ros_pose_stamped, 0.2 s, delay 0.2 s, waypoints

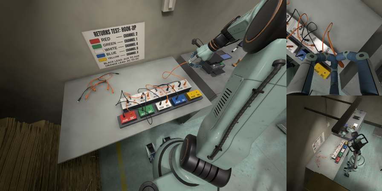R 432 -265 1073, 29 29 -91, 22 -95 -23, 0, tips 0 -3 132, 10 7 132, -7 4 132. Base. Camera 39 188 1503, 51 -17 -85, -31 -95 0
pose: {position: {x: 0.4320, y: -0.2651, z: 1.0732}, orientation: {x: -0.973, y: -0.092, z: -0.163, w: 0.133}}
gripper: {position: 0.0000}
thumb: {thumb_x: 0.0000, thumb_y: -0.0029, thumb_z: 0.1324}
index: {index_x: 0.0097, index_y: 0.0073, index_z: 0.1317}
middle: {middle_x: -0.0070, middle_y: 0.0044, middle_z: 0.1319}
base: {forward: 0.0000, left: 0.0000, turn_left: 0.000}

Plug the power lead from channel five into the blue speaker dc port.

pose: {position: {x: 0.3422, y: -0.2028, z: 1.0961}, orientation: {x: -0.920, y: 0.013, z: -0.293, w: 0.259}}
thumb: {thumb_x: 0.0000, thumb_y: 0.0013, thumb_z: 0.1301}
index: {index_x: 0.0065, index_y: 0.0041, index_z: 0.1295}
middle: {middle_x: -0.0020, middle_y: 0.0014, middle_z: 0.1289}
base: {forward: -0.0001, left: -0.0003, turn_left: 0.000}
